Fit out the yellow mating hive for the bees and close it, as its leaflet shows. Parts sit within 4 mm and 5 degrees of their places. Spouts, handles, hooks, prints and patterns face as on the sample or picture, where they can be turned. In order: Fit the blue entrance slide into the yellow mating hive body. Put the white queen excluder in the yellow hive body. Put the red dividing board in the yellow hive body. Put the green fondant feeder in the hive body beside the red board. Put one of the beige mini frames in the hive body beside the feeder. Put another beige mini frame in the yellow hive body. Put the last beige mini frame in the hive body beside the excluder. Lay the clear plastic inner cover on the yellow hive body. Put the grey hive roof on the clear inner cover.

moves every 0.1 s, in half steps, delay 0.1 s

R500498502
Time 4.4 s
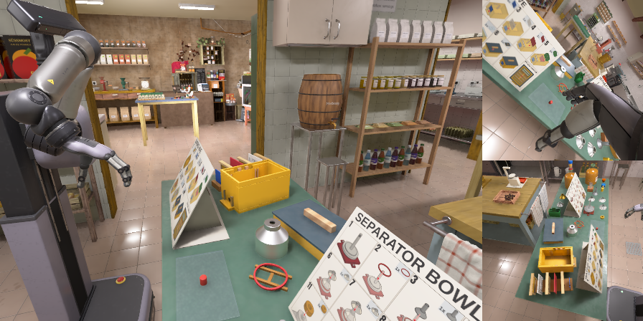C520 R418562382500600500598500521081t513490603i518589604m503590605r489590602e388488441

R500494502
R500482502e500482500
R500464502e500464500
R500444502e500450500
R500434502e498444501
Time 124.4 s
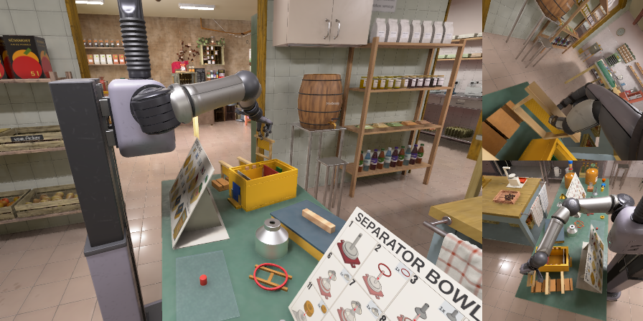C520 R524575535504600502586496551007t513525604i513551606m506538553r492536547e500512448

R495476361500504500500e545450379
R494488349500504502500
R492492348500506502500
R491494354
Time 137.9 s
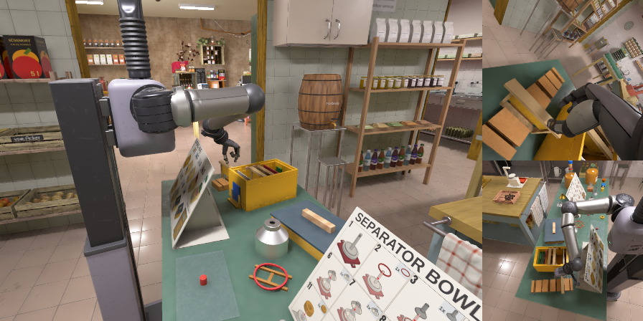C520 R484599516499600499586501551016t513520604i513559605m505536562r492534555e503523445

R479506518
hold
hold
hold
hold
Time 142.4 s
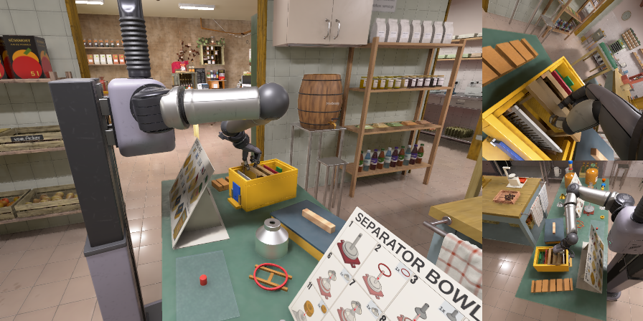C520 R506595484498600498589503546006t513527604i513552605m505538553r492536548e514521409

hold
hold
hold
hold
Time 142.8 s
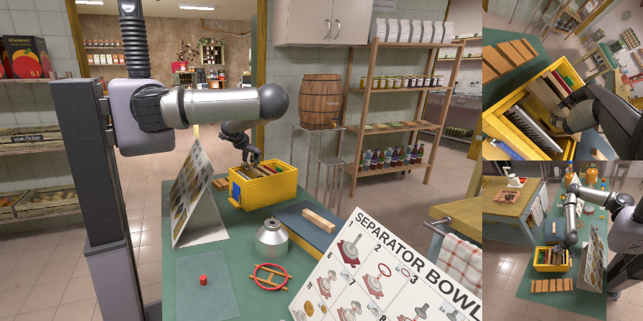C520 R506595484498600498589503546006t513527604i513552605m505538553r492536548e514521409

R499498504
hold
hold
R498498501
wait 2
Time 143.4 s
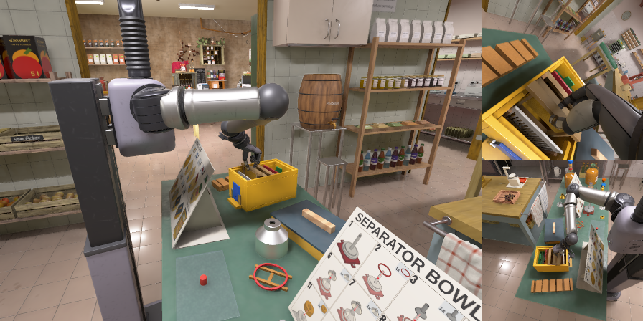C520 R507595484498600498589503546006t513527604i513552605m505538553r492536548e514521409

R498500500500500498500
R497504497503500497500
R497508497503500495500
R497512497
R498514500
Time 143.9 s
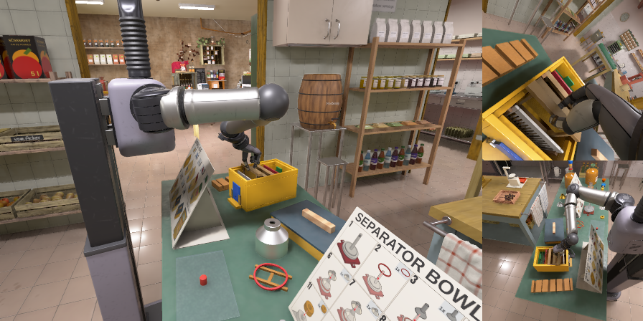C520 R506595484499600499589501546006t513527604i513552605m505538553r492536548e514522409

R498514500
R498514501
R498514501
R498514501
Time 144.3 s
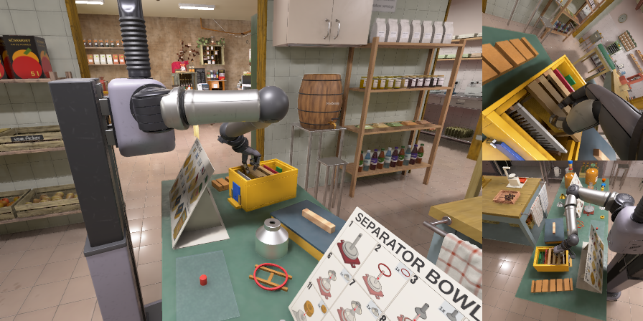C520 R506598483500600500589500546006t513527604i513552605m505538553r492536548e514523409

R498514500
R498514500
R498514500
hold
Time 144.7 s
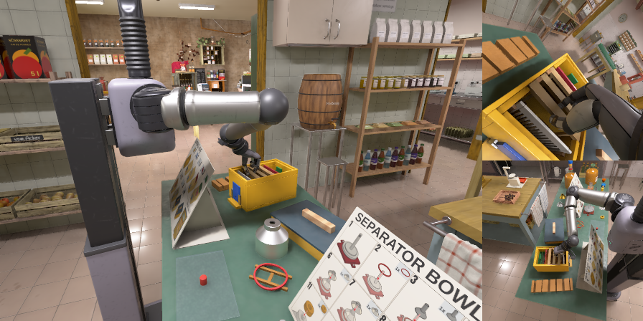C520 R506600484500600500589500546006t513527604i513553605m505538553r492536548e514525410

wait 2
Rt501508498i501491497
R498498501t500503499i500496499
Rt500499500i500501500
Rt500498500i500502500
R500490500
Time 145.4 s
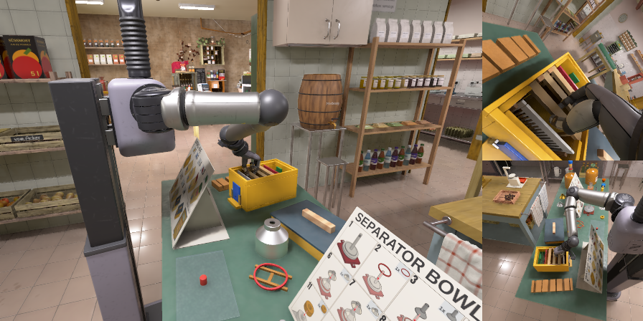C520 R506601484500600500589500546007t513526604i513554605m505538553r492536548e514525410

R500480500
R501462502498496500500t500497500i500503500
R505450505498490500500t500487500i500512500m500500502r500499503e500470482
R514458511496476499500t500486501i500513500m500499506r500498505e499474479
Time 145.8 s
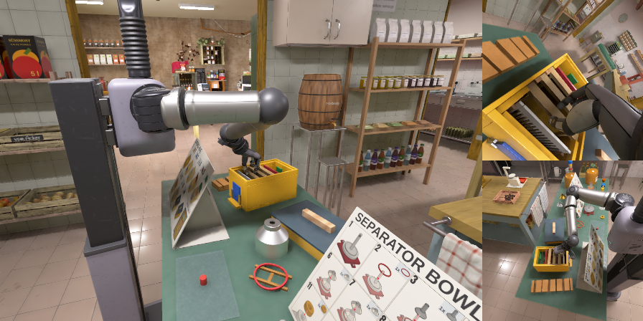C520 R507599483500600500589500547010t513524604i513556605m505538553r492536548e514523410

R523474516496464499500m500498506r500498505
R530488519494456499500m500499506r500499505
R532496520494450499500t500498500m500500504
R532498520494448499500i500501500
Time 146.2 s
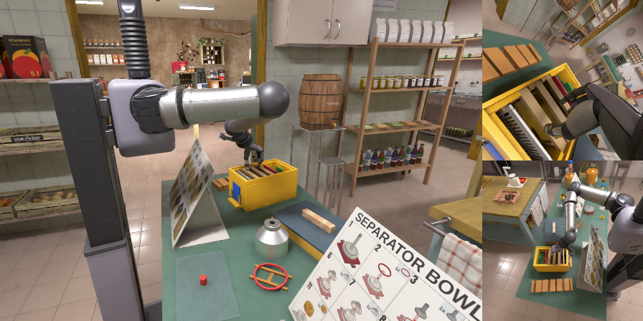C520 R510593485501600497580501560029t513511605i513568605m505536560r492534553e514520406

R532498520494448499500
R534496520495448497500
R534498522495448497500
R532498522494448499500
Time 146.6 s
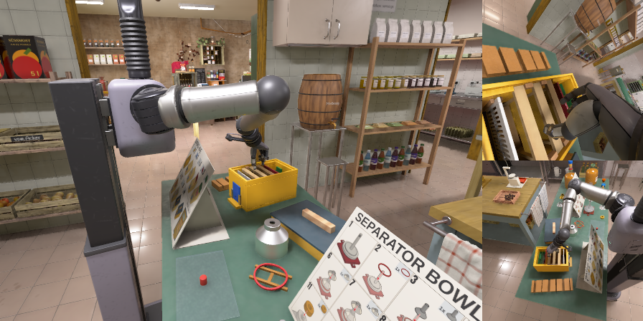C520 R515593488503600494559503581030t513510605i513569605m505536562r492534555e514516405

R532498522494448499500
R532496520494448499500e497484520
R532496520495448497500
R534496520495448497500
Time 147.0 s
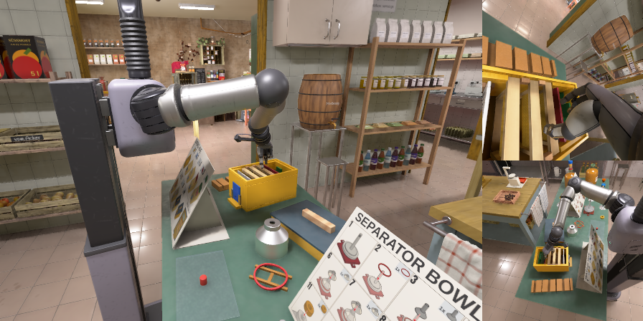C520 R521593491505600492534506594030t513510605i513569605m505536562r492534555e513513407

R534496520495448497500
R532496522497448497500
R532496522496448499500
R530498519494448499500
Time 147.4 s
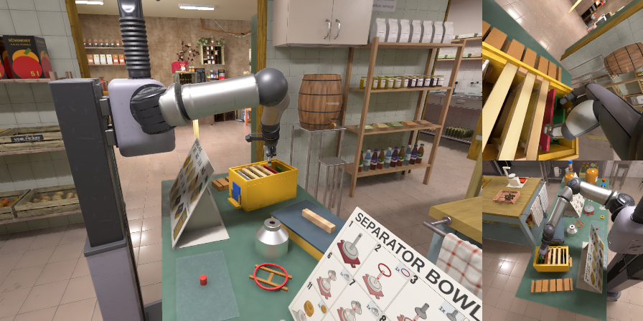C520 R527593494509599491506508599030t513510605i513569605m505536562r492534555e513513410

R530498519494446499500
R530498521494446499500
R530498521494448499500
R527506518497454497500
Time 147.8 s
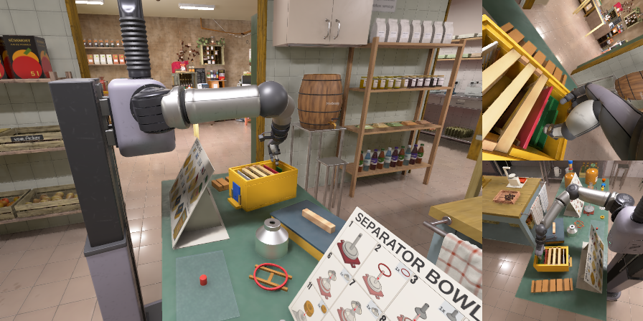C520 R532593498512599491478512597030t513510605i513569605m505536562r492534555e514521413

R520512513497464497500
R510512509499476498500
hold
R500502502
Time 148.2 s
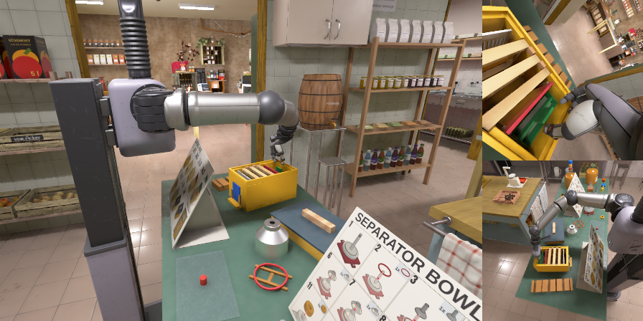C520 R536594500515598492457514589030t513510605i513569605m505536562r492534555e513527419

hold
hold
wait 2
R500514500e500516502
R500528500500502500500e499524504
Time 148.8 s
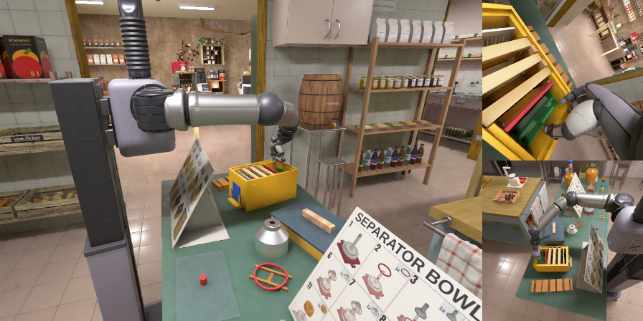C520 R537595500516598492456514588030t513510605i513569605m505536562r492534555e513527420

R500540500
R500540500
R498530500
hold
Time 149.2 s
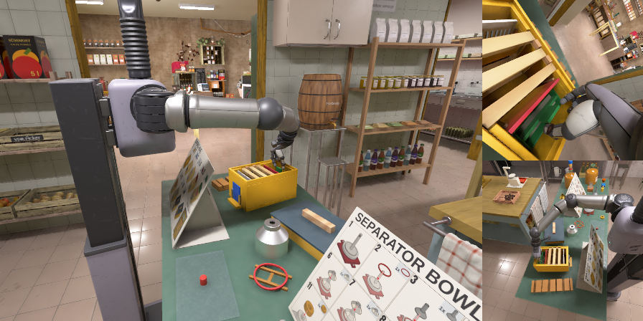C520 R537600500515598492456514589030t513510605i513569605m505536562r492534555e513531420

hold
Rt500504500i500496500
Rt500512500i500488500
Rt500512500i500488500
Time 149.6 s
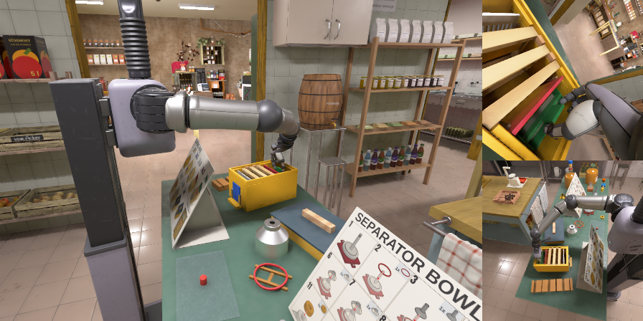C520 R537602500516598492456514589029t513511605i513568605m505536562r492534555e513532420

Rt500503500i500497500
Rt501506499i501496499m500500498r500500498
Ri501495498m500500497
Rt501510498i501492498r500500497
Rt500509498m500500497
Rr500500498
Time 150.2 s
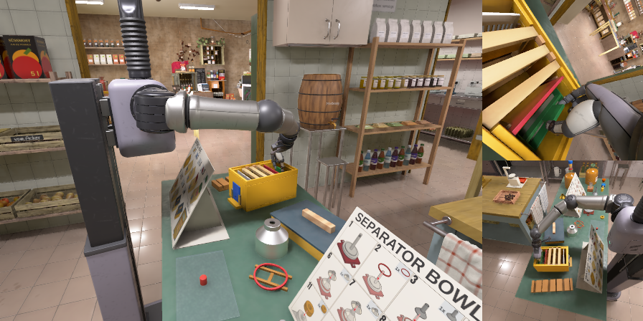C520 R537602500516598492456514589020t513517605i513562605m505536559r492534553e513532420

Rm500500497r500500498
Rr500500498
hold
Rm500500498r500501498
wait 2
R496496501m500501499r500501499
R496494499
R494494499
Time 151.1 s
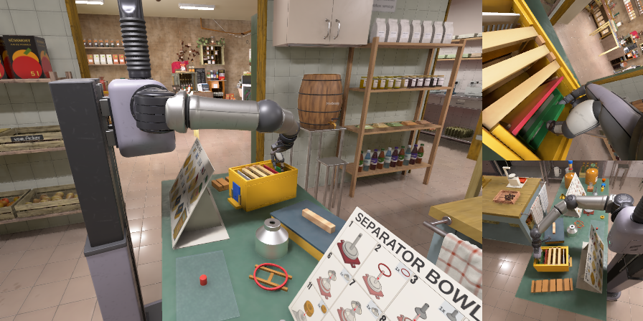C520 R537602500515598492456514589020t513517604i513562605m505537554r492535548e513532420

R495494497500498500500
R494496499
R496500499
hold
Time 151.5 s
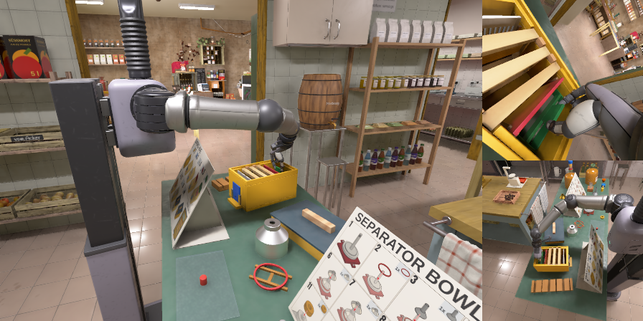C520 R536602499515598492456514589020t513517604i513562605m505537554r492535548e513532420

R498502500t500506499i500494499
Rt500502500i500498500
Rt500499500i500501500
Rt500498500i500502500
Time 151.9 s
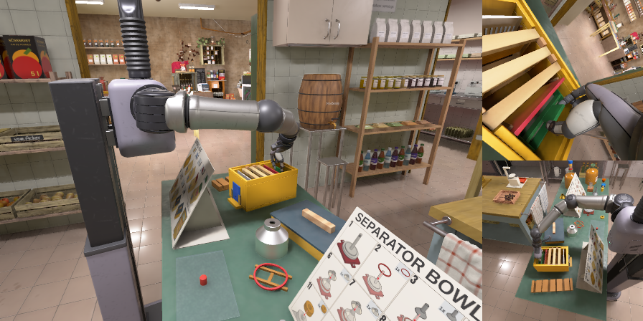C520 R536602499515598492455514588021t513516605i513562605m505537554r492535548e513532420

Rt500497500i500504500
Rt500497500i500504500
Rt500496500i500502500m500500501r500500501
Ri500502500m500499504r500499504
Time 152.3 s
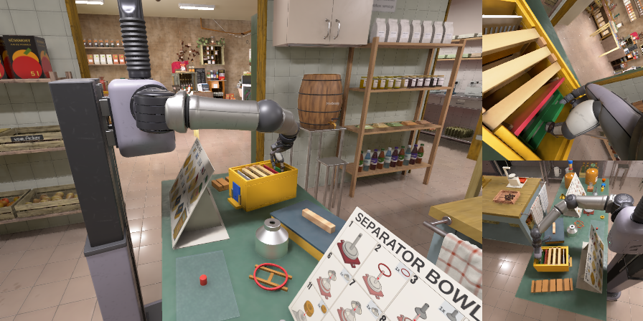C520 R536602499515598492455514588026t513513605i513566605m505537554r492535548e513532420

Rm500499506r500498505
Rm500500506r500499505
Rm500500504r500500504
hold
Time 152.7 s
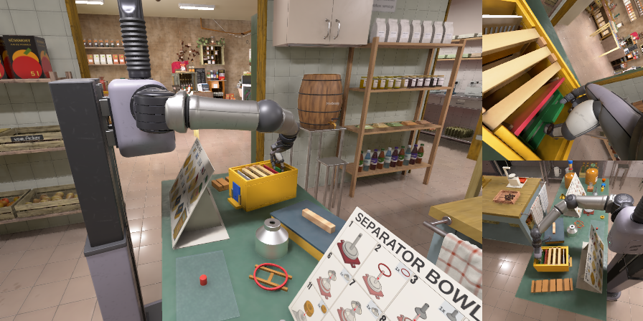C520 R536602499515598492455514588029t512510605i513567605m505536560r492534553e513532420

Rm500500501
Rm500500501
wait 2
R498484501
R498468501
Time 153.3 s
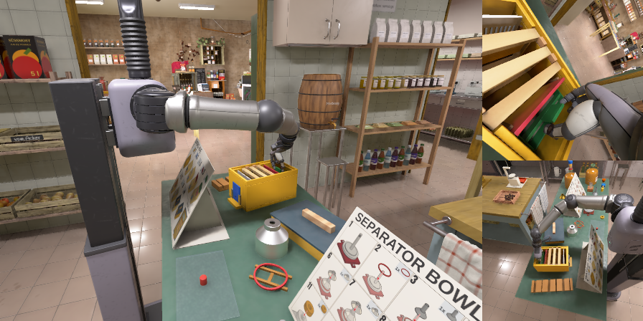C520 R536602499515598492455514588029t512510605i513567605m505536562r492534555e513532420

R498440501
R498424500
R498436500
R496460499
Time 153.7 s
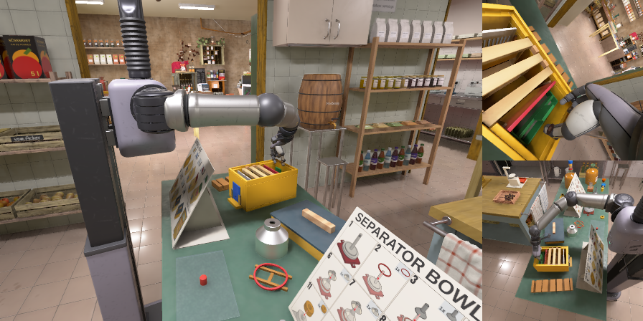C520 R537593499516598492456514588029t513510605i513567605m505536562r492534555e513528419

hold
hold
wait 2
Ri500502501m500500501
Rt500495501i501507502m499501510r500499504
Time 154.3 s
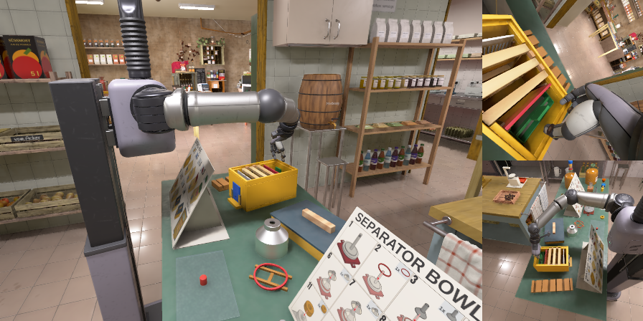C520 R536590499515598492455514588029t513510605i513568605m505536562r492534555e514525418

Rt500488501i503513501m498510528r499500521
Rt500483499i504517499m498535539r498522542
Rt500485498i504514498m499546531r498546542
Rm500537513r499554523
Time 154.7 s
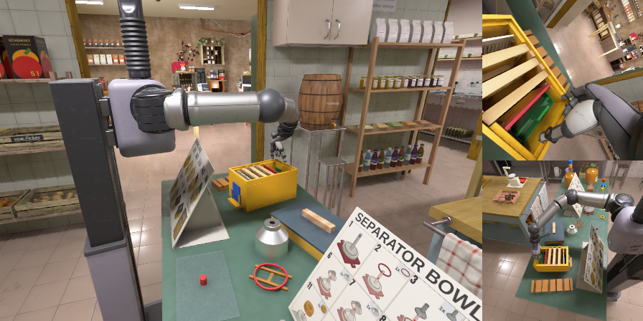C520 R536590499515598492455514588061t512496605i516584606m503556599r491543590e514525418

Rm500521501r500530506
Rm500511499r500516498
Rr500507498
hold
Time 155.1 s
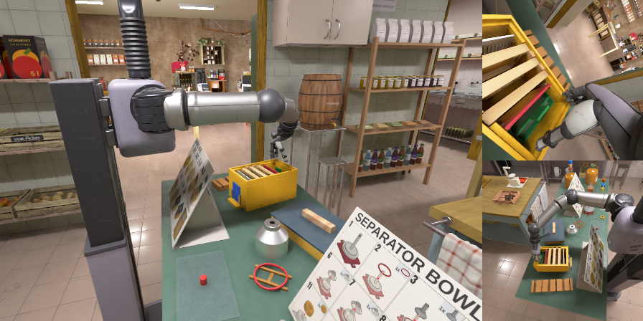C520 R536590499515598492455514588081t512490603i518588605m503588605r490587603e514525418

R499498496t500509501i500495500m500494500r500497499
R496500472500496500500t500516501i500488500m500487500r500488500e505504470
R495500443500492502500t500514501i500490500m500487500r500488500e505506444
R491502406501486502500t500511500i500493499m500488500r500488500
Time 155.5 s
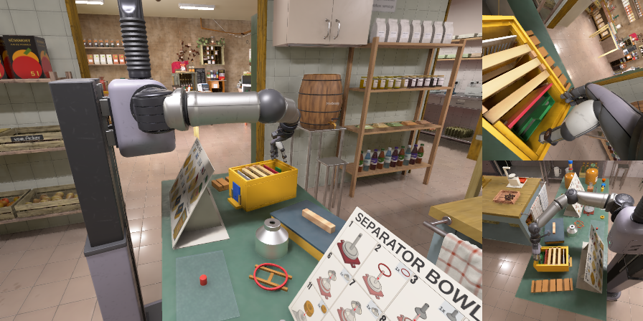C520 R536590497515598492455514588065t512501605i517578607m503580605r490581602e514525417

R487502380501482504500t500512500i500491499m500488500r500488500
R482502364501478506500t500512500i500489500m500488500r500488500
R477502361501478506500t500511500i500489500m500488500r500488500
R471504360501478506500t500500499i500499500m500499500r500494500
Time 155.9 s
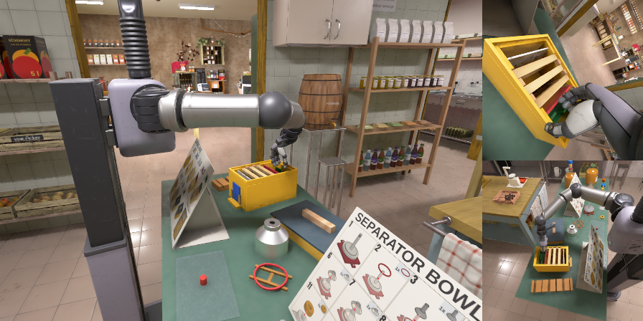C520 R534591479514599494446512583038t512515605i517566605m503565605r490566602e514525401

R467508361501478506500t501505499i500497500m500499500r500494500e470504382
R462510362499478506500t500503500i500495500m500497500e460508388
R458512363499476506500e453514393
R453512366499476506500t500499500i500499500m500499500e446508395
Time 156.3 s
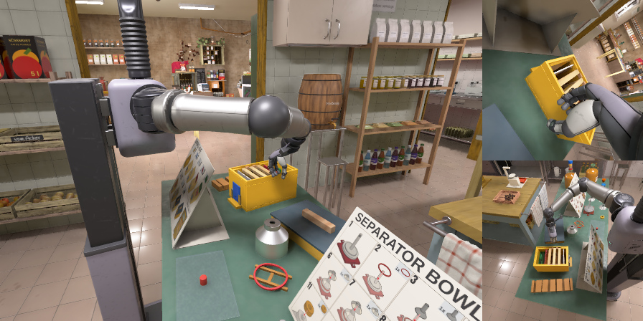C520 R529592456512599497436510576029t513520604i517561606m503561605r490559602e510526381

R448514369501476506500t500505499i500496499m500498500e439508400
R442514369501478506500t500500499i500499500m500500501
R437514372501478506500t500504500i500497500m500499500
R432514375500476508500t500505499i500496499m500498499
